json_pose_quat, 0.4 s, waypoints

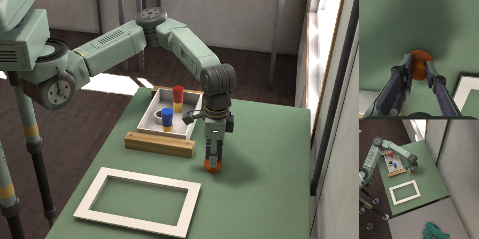R 670 -98 38, 1 0 -100, -14 -99 0, 21. Base. Camera 555 -1062 827, 2 82 -57, 100 -2 1
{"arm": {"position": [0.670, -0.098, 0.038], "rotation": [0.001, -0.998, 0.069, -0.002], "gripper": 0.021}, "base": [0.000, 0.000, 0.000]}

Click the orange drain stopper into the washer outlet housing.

{"arm": {"position": [0.613, -0.008, 0.145], "rotation": [-0.001, -0.999, -0.054, 0.001], "gripper": 0.000}}
